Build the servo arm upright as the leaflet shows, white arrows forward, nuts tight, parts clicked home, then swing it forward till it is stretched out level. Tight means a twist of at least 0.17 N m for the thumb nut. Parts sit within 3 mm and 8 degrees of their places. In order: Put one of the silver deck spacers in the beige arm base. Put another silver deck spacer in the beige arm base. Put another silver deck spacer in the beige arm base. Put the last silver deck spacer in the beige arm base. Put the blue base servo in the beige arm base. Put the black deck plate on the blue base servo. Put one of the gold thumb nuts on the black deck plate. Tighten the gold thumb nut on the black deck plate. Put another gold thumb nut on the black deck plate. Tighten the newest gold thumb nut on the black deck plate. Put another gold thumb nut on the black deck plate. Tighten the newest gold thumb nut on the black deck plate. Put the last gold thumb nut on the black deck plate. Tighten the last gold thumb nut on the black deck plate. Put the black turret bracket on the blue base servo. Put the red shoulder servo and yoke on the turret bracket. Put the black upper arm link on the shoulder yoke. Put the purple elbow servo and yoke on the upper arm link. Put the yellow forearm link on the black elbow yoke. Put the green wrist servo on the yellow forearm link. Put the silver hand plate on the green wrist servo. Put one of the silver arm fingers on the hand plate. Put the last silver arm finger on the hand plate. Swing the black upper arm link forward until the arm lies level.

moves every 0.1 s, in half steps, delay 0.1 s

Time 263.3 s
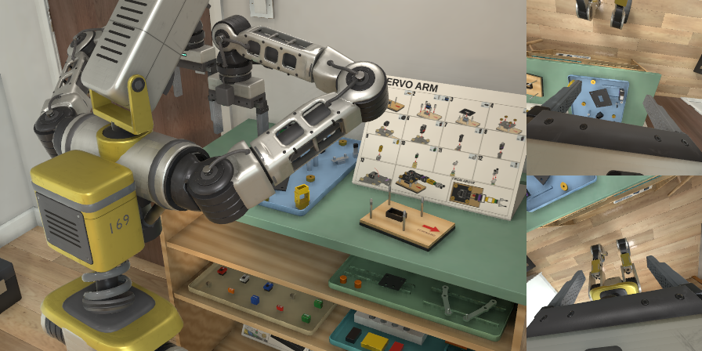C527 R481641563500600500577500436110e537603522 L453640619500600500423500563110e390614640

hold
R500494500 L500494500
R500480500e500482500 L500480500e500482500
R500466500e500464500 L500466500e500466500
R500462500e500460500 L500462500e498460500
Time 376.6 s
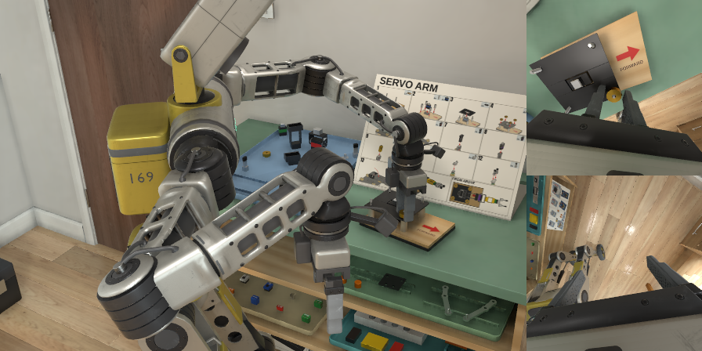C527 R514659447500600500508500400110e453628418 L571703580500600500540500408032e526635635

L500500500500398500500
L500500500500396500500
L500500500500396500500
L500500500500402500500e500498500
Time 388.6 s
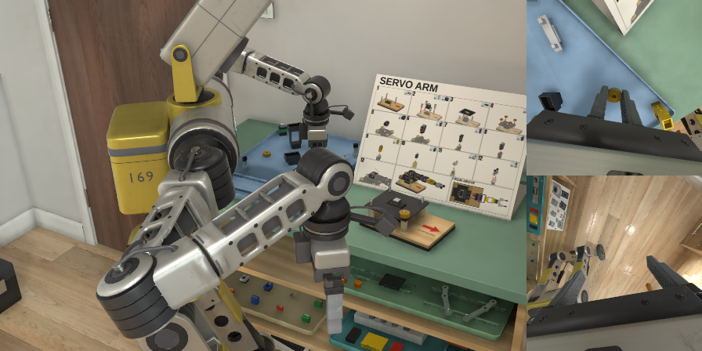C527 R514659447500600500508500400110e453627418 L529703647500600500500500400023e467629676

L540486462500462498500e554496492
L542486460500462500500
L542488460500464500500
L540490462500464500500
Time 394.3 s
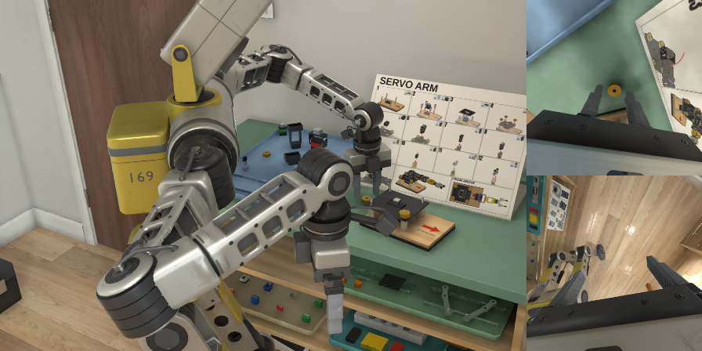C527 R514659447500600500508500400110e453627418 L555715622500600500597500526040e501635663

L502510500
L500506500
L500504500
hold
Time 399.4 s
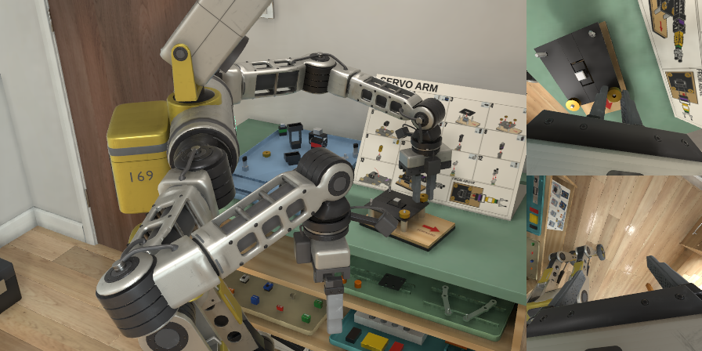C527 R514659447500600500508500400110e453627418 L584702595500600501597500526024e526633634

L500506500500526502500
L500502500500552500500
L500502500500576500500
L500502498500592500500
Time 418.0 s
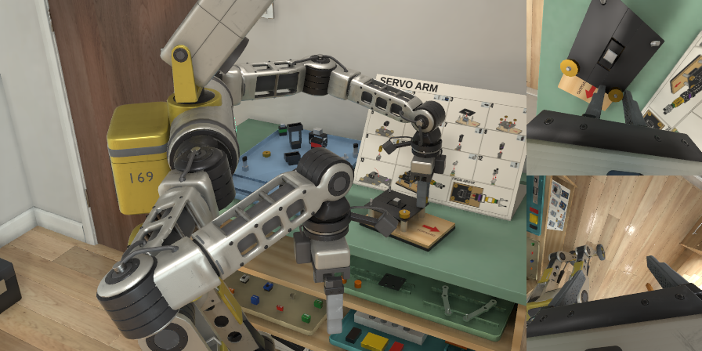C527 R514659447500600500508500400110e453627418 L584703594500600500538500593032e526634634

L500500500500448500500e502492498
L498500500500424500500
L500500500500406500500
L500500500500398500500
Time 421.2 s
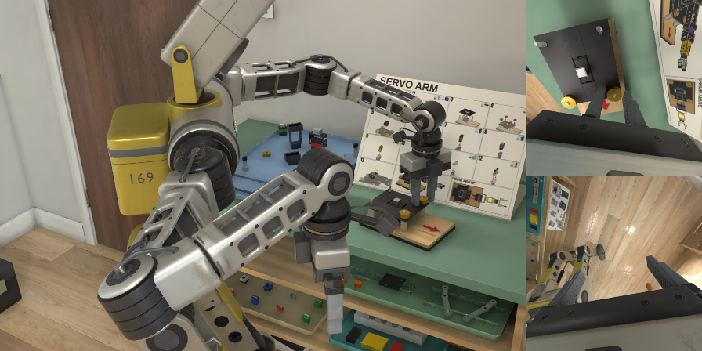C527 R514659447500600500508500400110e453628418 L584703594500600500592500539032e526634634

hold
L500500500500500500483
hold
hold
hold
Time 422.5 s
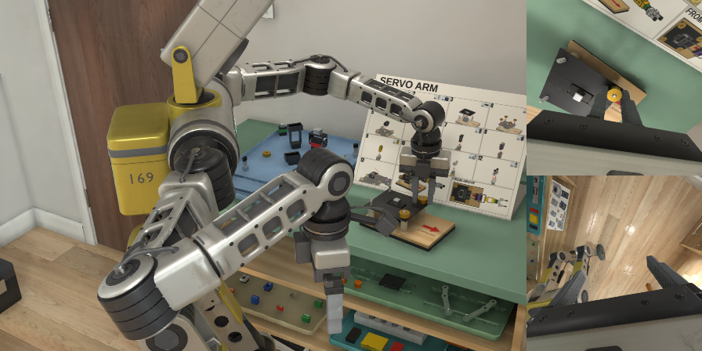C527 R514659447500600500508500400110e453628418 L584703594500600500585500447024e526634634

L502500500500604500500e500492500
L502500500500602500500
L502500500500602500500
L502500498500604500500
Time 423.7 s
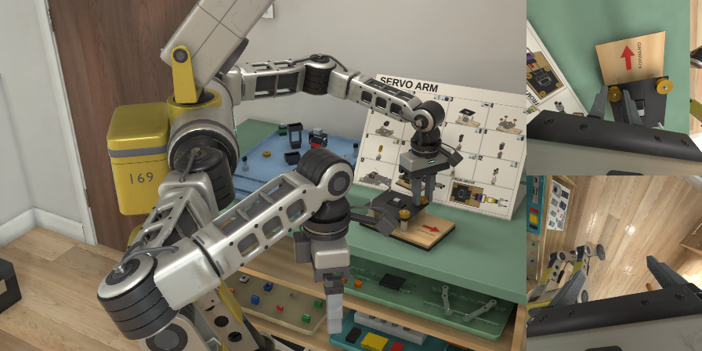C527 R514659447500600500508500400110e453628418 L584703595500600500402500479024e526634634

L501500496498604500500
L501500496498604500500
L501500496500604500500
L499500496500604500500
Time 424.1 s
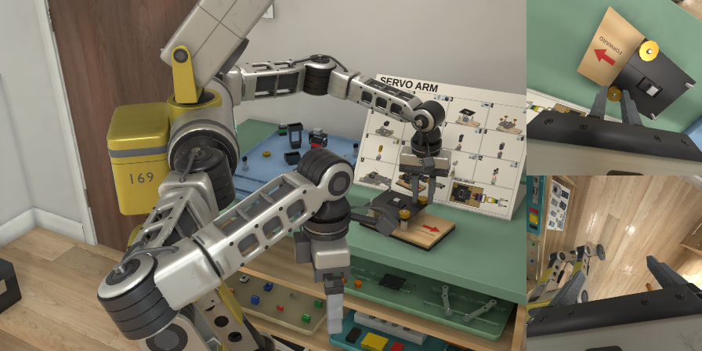C527 R514659447500600500508500400110e453628418 L584703595500600500417500555024e526634634

L499500496500602500500e503496496
L499500496500602500500
L498500498500604500500
L498500498500604502500
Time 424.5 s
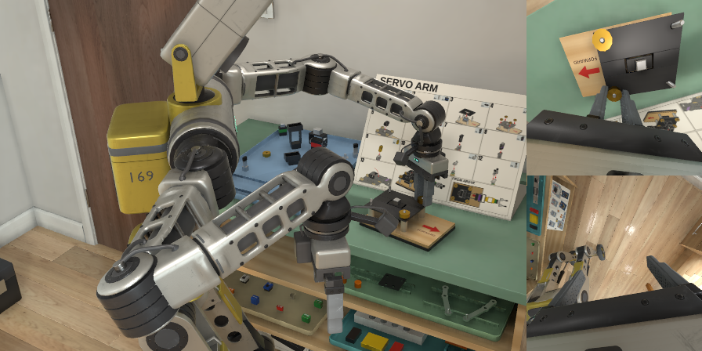C527 R514659447500600500508500400110e453627418 L585703595500600500480500598024e526634634

L498500498500598502500
L498500498500574500500
L498500498500544500500
L498500498500520500500
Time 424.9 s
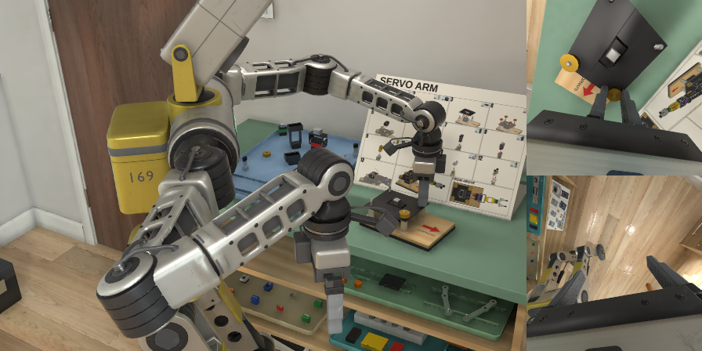C527 R514659447500600500508500400110e453627418 L585703594500600500535500594024e526634634

L498500500500506500515
L498500500500500500508
L500500500500494500500
L500500500500474500500
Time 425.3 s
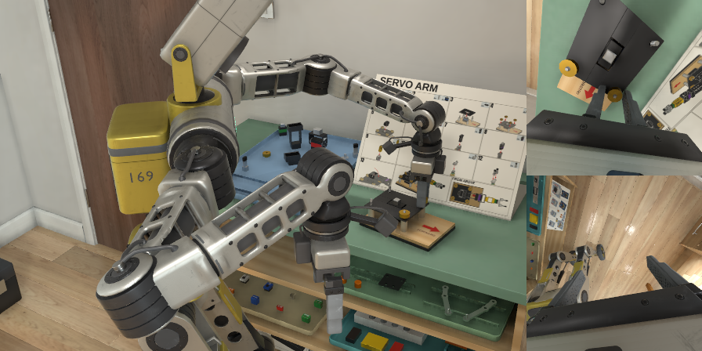C527 R514659447500600500508500400110e453627418 L584703594500600500537500593032e526634634

L500500500500450500500
L500500500500424500500
L500500500500406500500
L500500500500398500500
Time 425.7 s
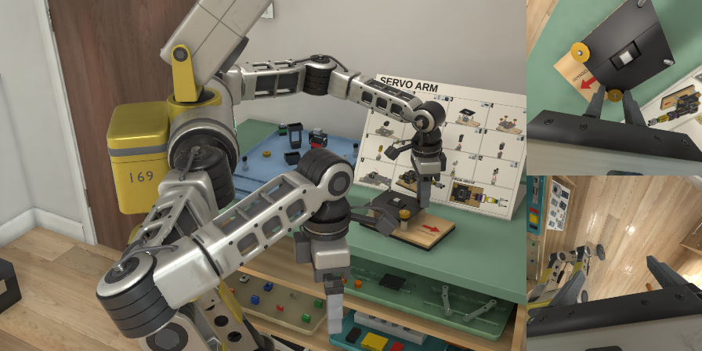C527 R514659447500600500508500400110e453627418 L584703594500600500484500599032e526634634

L500500500500396500500e502494498
L500500500500398500500
L500500500500398500500
L500500500500396500500
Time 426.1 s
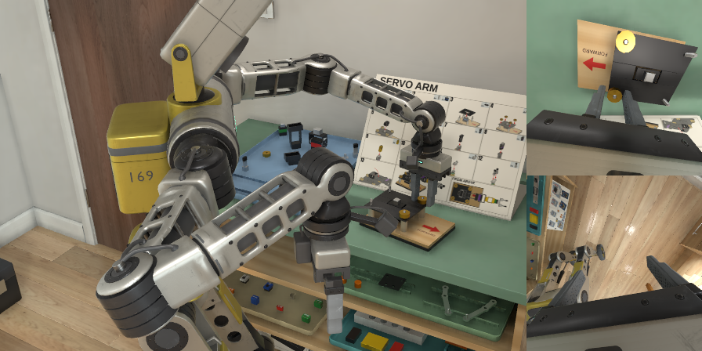C527 R514659447500600500508500400110e453627418 L584703594500600500418500558032e526633634

L502500500500396500500
L500500500500398500500
L500500500500398500500
L500500500500396498500
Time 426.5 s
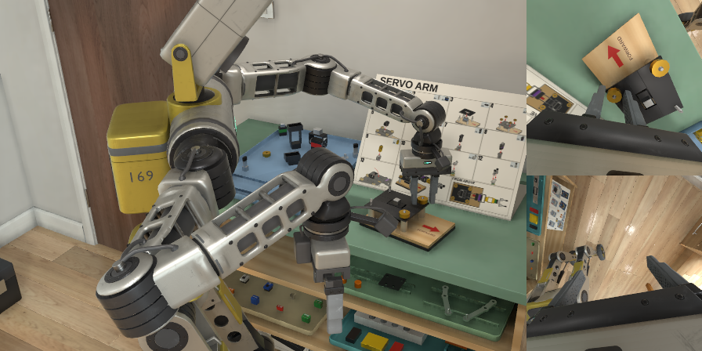C527 R514659447500600500508500400110e453627418 L584703594500600500402500482032e526634634

L500500500500396498500
L500500500500398500500
L500500500500398500500e502492498
L500500500500396500500
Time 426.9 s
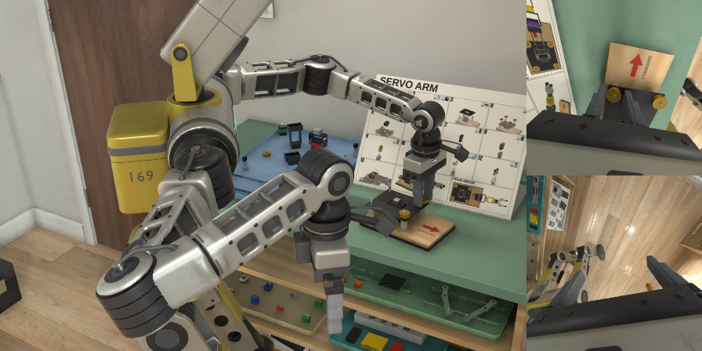C527 R514659447500600500508500400110e453627418 L584704594501600500443500418032e526633634

L500500500500396500500
L500500500500396500500
L500500500500398500500
L500500500500398500500
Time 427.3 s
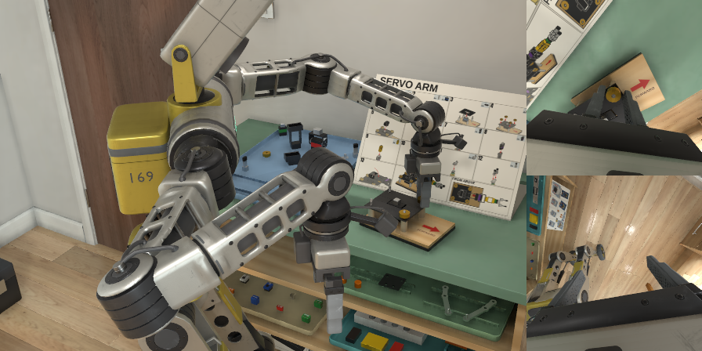C527 R514659447500600500508500400110e453627418 L584703594500600500510500400032e526633634

L500500500500396500500
L500500500500396500500
L500500500500398500500
L500500500500398500500
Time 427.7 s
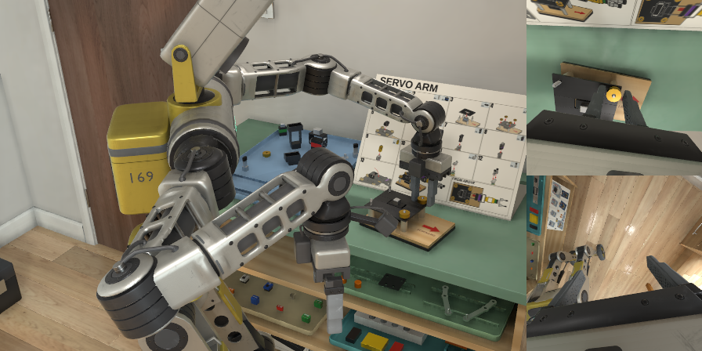C527 R514659447500600500508500400110e453627418 L584703594500600500583500445032e526634634

L500500500500396500500
L500500500500396500500
L500500500500402500500
L500500500500428500500
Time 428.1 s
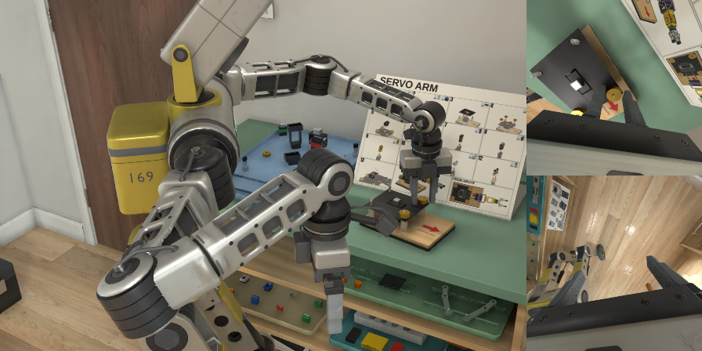C527 R514659447500600500508500400110e453627418 L584703594500600500598500519032e526634634

L498500500500458500500
L498500500500480500500
hold
hold
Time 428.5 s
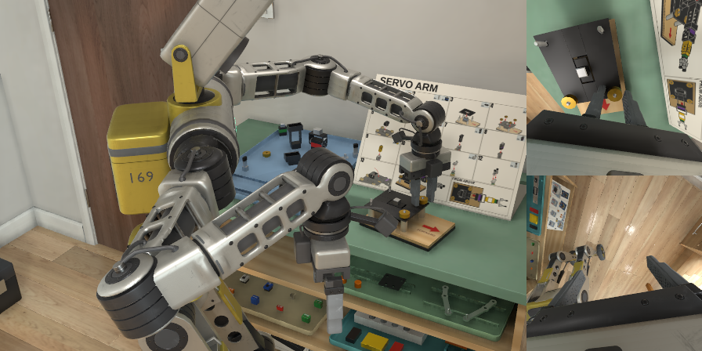C527 R514659447500600500508500400110e453627418 L584703594500600500592500539032e526634634

L500500500500500500483
hold
L500500500
hold
L500500500500506500500
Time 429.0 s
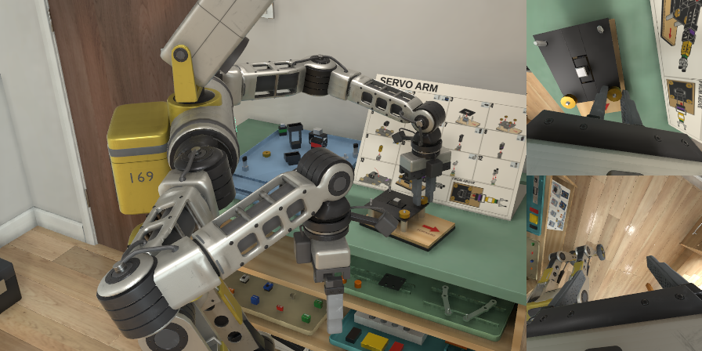C527 R514659447500600500508500400110e453627418 L584703594500600500592500539024e526634634

L500500500500526500500
L500500500500550500500
L500500500500576500500
L500500500500596500500
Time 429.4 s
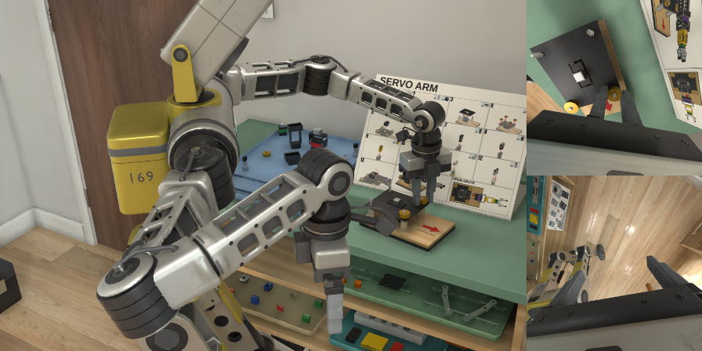C527 R514659447500600500508500400110e453627418 L584703594500600500599500512024e526634634

L500500500500604500500
L500500500500606500500e505492497
L502500500500606500500
L502500500500604500500
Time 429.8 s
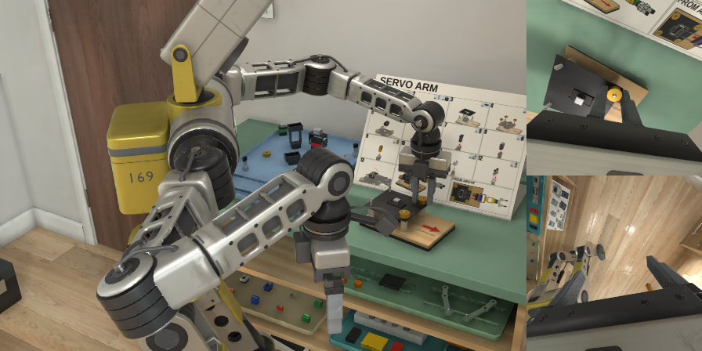C527 R514658447500600500508500400110e453627418 L584703594500600500584500446024e526634634

L502500500500604500500
L502500500500606500500
L502500498500606500500
L502500498500604498500
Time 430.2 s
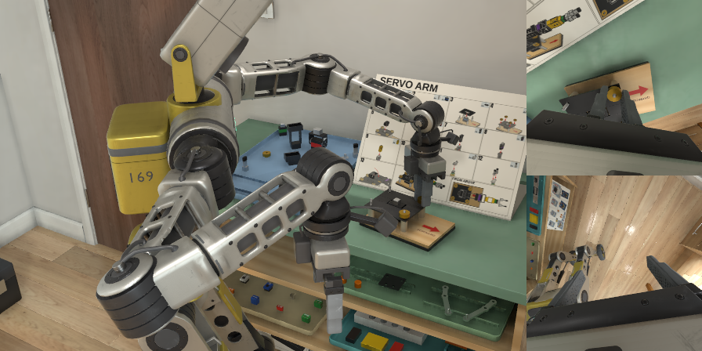C527 R514659447500600500508500400110e453627418 L584703594500600500509500400024e526634634

L502500498500604498500
L502500498500606500500
L502500498500606500500
L503500496500606500500
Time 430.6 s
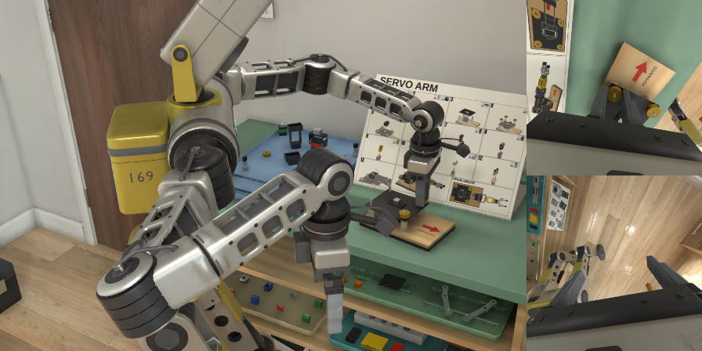C527 R514659447500600500508500400110e453627418 L584703595500600500435500424024e526634634

L503500496500606500500
L503500496498606500500
L501500496498606500500
L501500496498600500500
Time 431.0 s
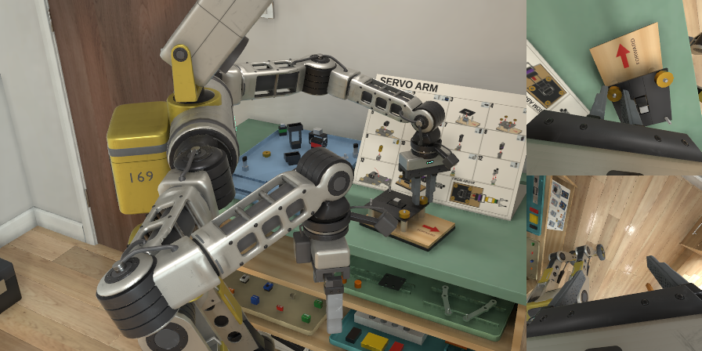C527 R514659447500600500508500400110e453627418 L584703595500600500400500495024e526634634

L501500496498574500500
L500500498500546500500
L500500500500522500500
hold
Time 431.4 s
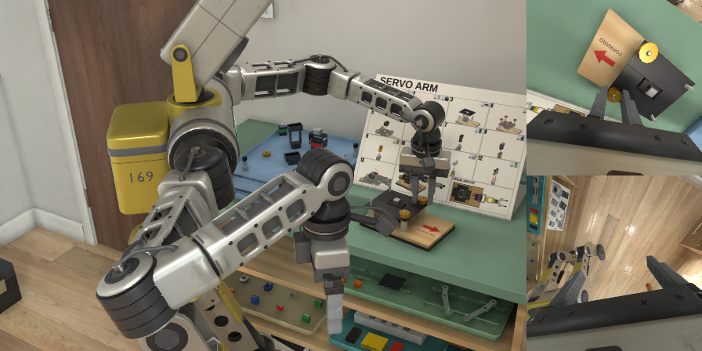C527 R514659447500600500508500400110e453627418 L584703594500600499409500542023e526634634

L502500500
hold
L502500500500506498500
L502500500500534498500
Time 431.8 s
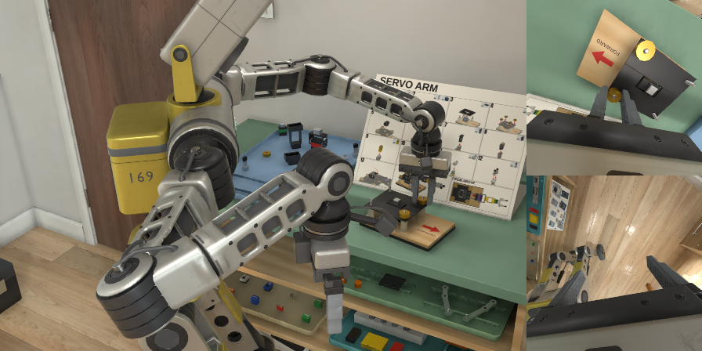C527 R514659447500600500508500400110e453627418 L584704594500600499410500544023e526634634

L502500500500560500500
L502500500500562500500
L500500498500554500500
L500500498500534500500
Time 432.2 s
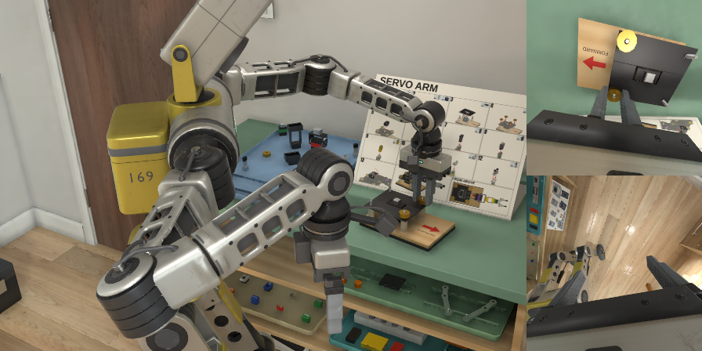C527 R514659447500600500508500400110e453627418 L584704594500600500436500577022e526634634

hold
hold
L500500498500504500515
hold
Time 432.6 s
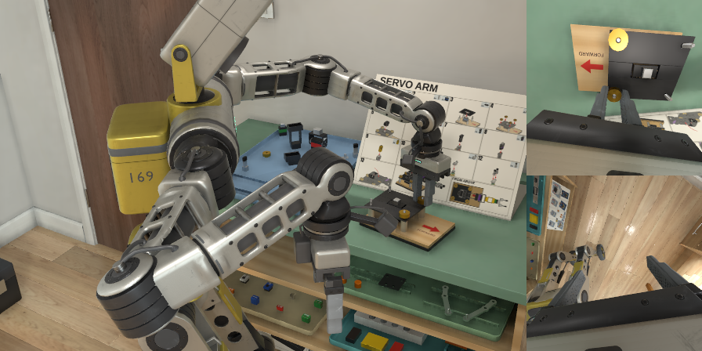C527 R514659447500600500508500400110e453627418 L584703594499600500440500580034e526634634

hold
hold
L500498502
L500488502
L498476500500498500500
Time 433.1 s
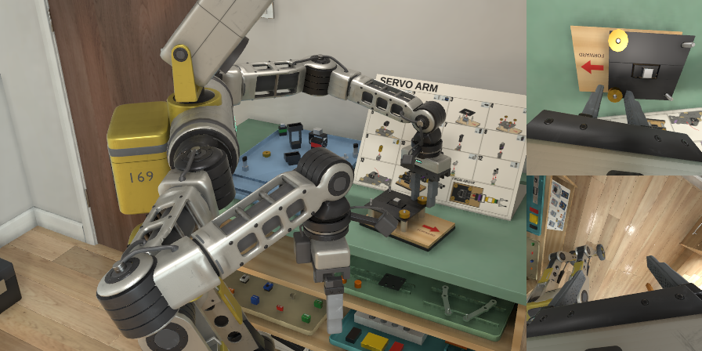C527 R514659447500600500508500400110e453627418 L584703594499600500441500581038e526634634

L490460502500494500500
L477452507500488500500e485468530
L458464510500480500500
L441482513500472500500
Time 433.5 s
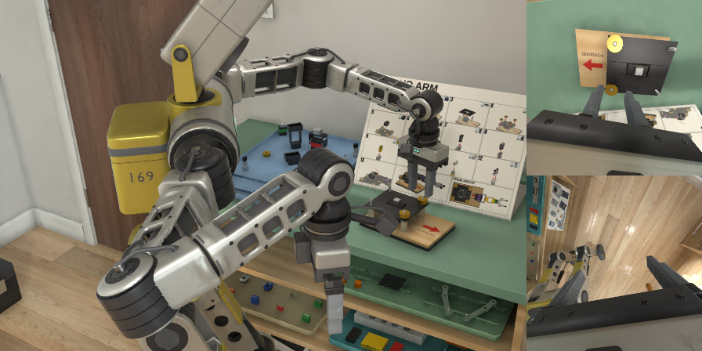C527 R514659447500600500508500400110e453627418 L581694595500600500435500576038e523628640

L435492517500468500500
L433494516500466502500
L439494515500470502500
L450496513500476500500
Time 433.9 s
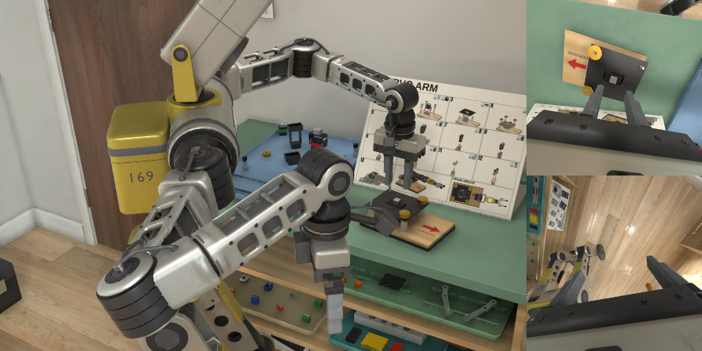C527 R514659447500600500508500400110e453627418 L566692598500600500419500558038e515627651

L464498509500482500500
L479498505500490502500
L490498502500496502500
hold
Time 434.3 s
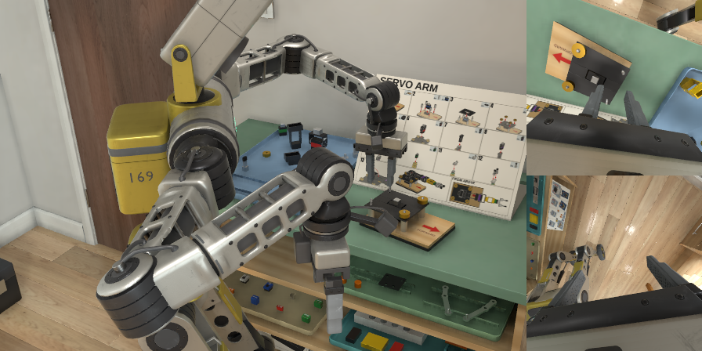C527 R514659447500600500508500400110e453627418 L560692600500600500413500549038e512627654

hold
hold
B500500504
B500500516
B500500533
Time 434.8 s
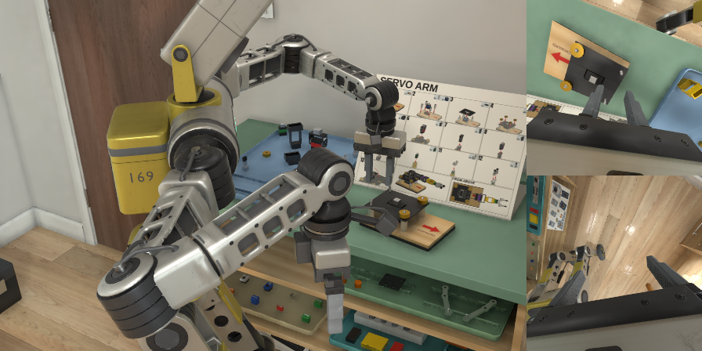C527 R515659448500600500509500400110e455627418 L558691601500600500412500548038e510627655

R502500502 B500500548
L500502502 B500500558
B500500564
B500500565
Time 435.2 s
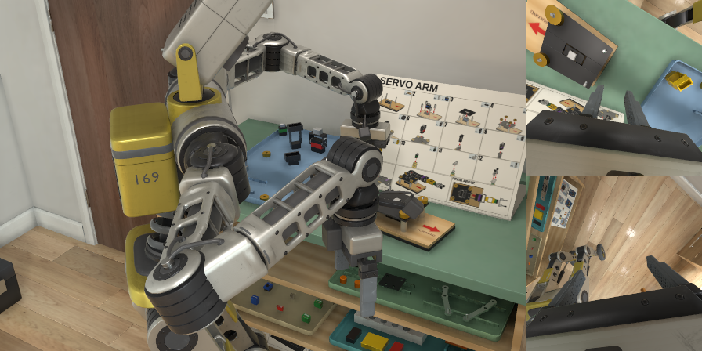C527 R530659459500600500524500403110e477627420 L549692617500600500406500534038e490627664

B500500561
B500500553
R500500500 B500500540
B500500524
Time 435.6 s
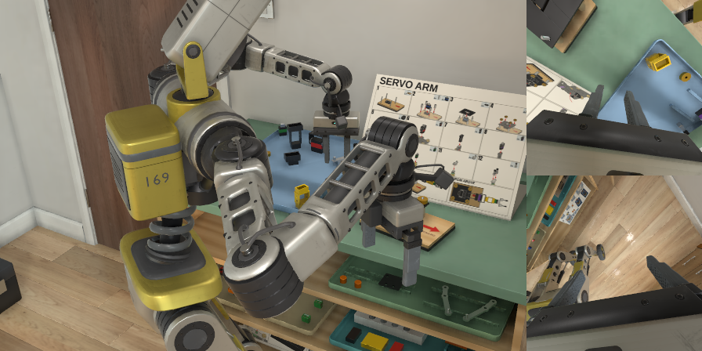C527 R542659473500600500539500408110e494627425 L535692632500600499402500518038e473627668

R500500498
R498500498 L502498498
hold
R500500500
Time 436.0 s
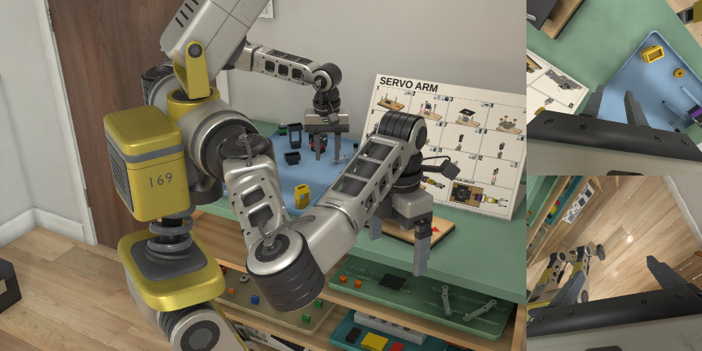C527 R545659477500600500543500410110e499627427 L532692635500600499401500514038e469627669

hold
hold
L498500500500496500503
L494502499500490500500
L488504498500480500500
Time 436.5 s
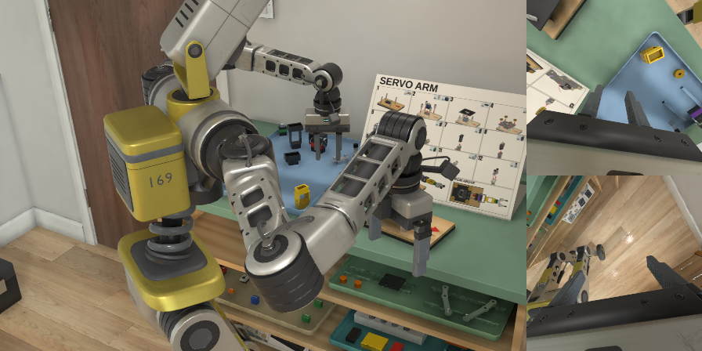C527 R545659477500600500543500410110e499627427 L532692635500600500401500511041e468627669

L482504497500472500500
L480504497500468500500
L478506497500464500500
L478506499500464500500
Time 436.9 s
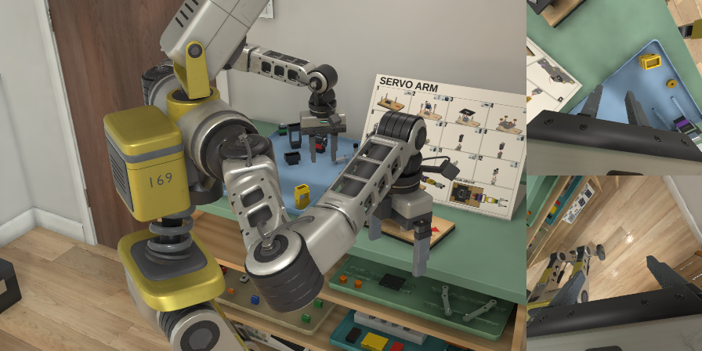C527 R545659477500600500543500410110e499627427 L528693635500600500401500490041e465627670

L478506499500464500500
L478504497500464500500
L478504497500464500500
L478506497500464500500
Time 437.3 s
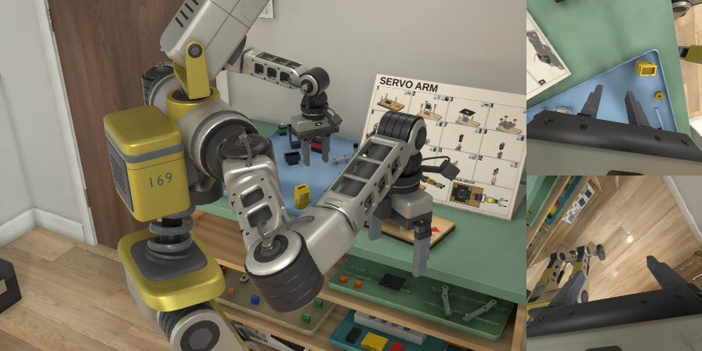C527 R545659477500600500543500410110e499627427 L523694634501600500407500462041e461628672

L478506497500466500500
L478504497500466502500
L478504497500464502500
L478506497500464500500
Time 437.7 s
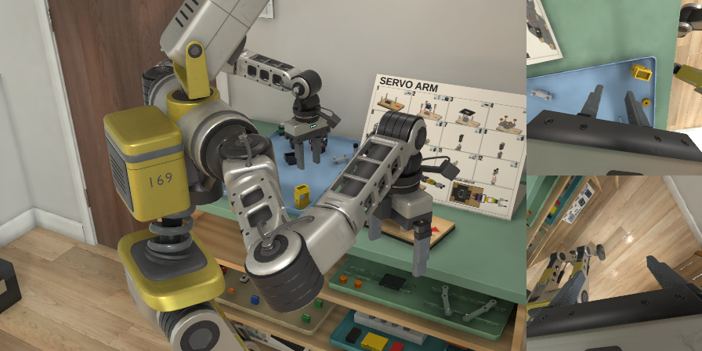C527 R545659477500600500543500410110e499627427 L518695634500600500421500438041e458629673

L478506497500464500500e485498504
L478506497500464500500e485496504
L478506497500464500500
L478506499500464500500
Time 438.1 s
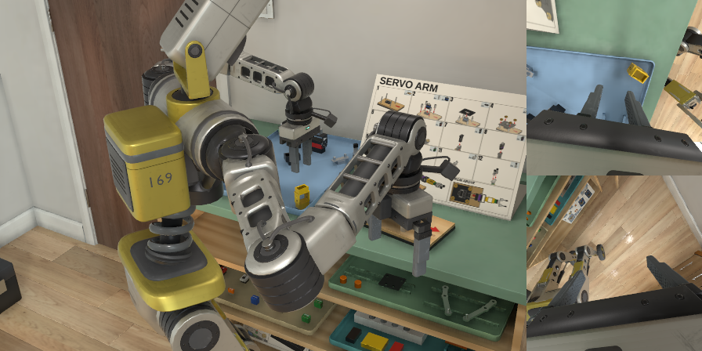C527 R545659477500600500543500410110e499627427 L513696633500600500441500419041e454629674

L478508497500466500500
L478508497500466500500
L476508496500464500500
L478510497500464500500
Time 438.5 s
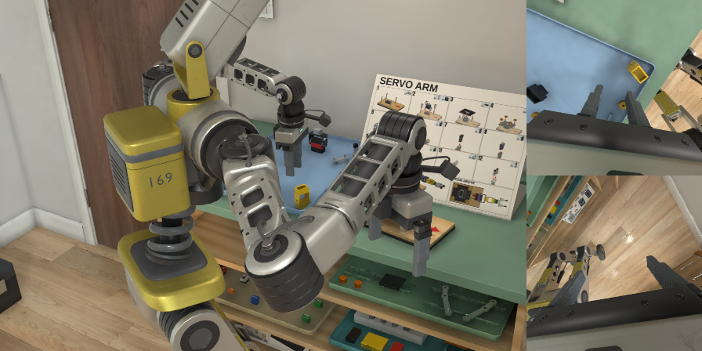C527 R545659477500600500543500410110e499627427 L508698632501600500466500406041e450630674

L478510497500464502500
L478510497500464502500
L478510497500464500500
L478510497500466500500
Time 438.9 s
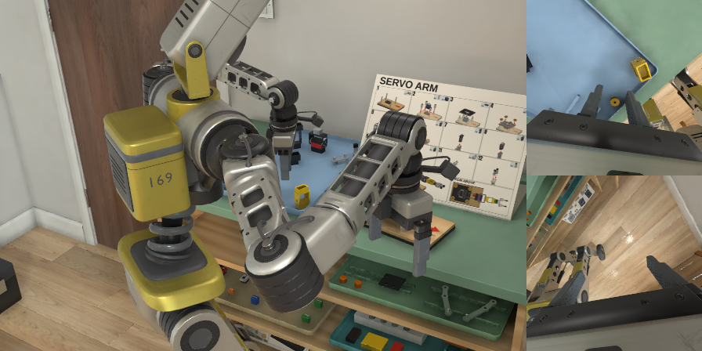C527 R545659477500600500543500410110e499627427 L503700631500600500493500400041e447632675

L478510497500466500500
L478510497500464500500
L478510499500464500500e484498502
L478510497500464500500
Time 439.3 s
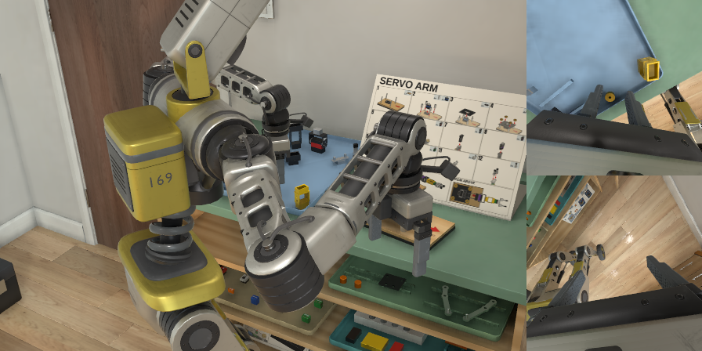C527 R545659477500600500543500410110e499627427 L498702631500600500521500402041e443632675

L478508497500464500500
L478510497500464500500
L480510499500466500500
L478510497500468502500
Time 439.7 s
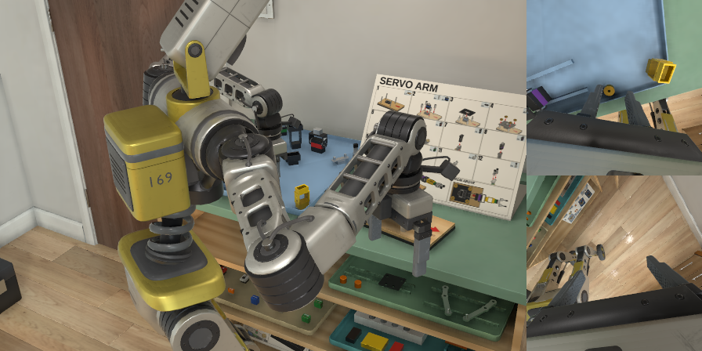C527 R545659477500600500543500410110e499627427 L494704630500600500547500412041e439633675

L480508497500470500500
L486510498500476500500
L492514499500486500500
L496514499500494500500
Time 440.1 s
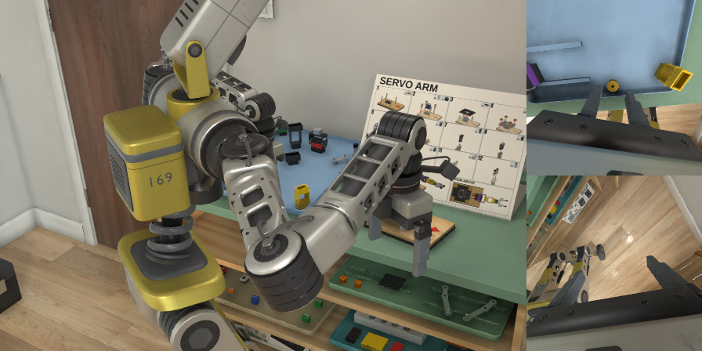C527 R545659477500600500543500410110e499627427 L490707629500600500564500423041e437634675

L498512500
L500508500
L500504500500500500500
L500502500
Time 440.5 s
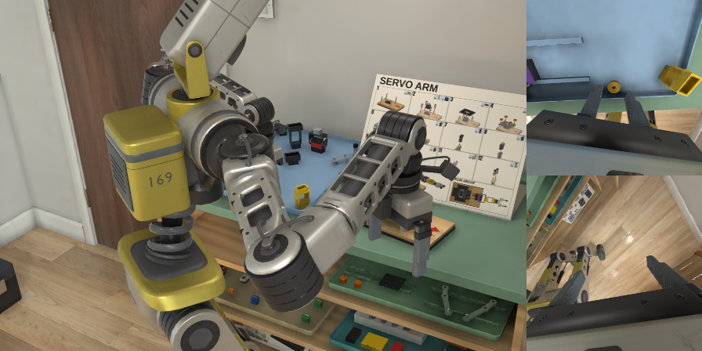C527 R545659477500600500543500410110e499627427 L490709629500600500565500424041e437635675

hold
hold
L500504500500498500500
L500508500500494500500
L500516500500490500500
